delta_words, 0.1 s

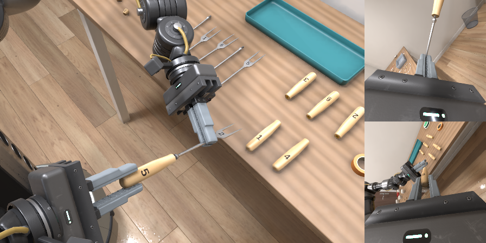R -98 439 190, 65 47 60, 20 65 -73, 19. L 17 522 300, 29 23 -93, -59 81 1, 4. Camera 664, -5 84 54, 100 5 0

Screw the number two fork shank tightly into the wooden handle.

R right 1 up 1 near 1 tipnear 7 ccw 5 tipright 7 close 19 L right 0 tipaway 2 cw 2 tipleft 2 open 10
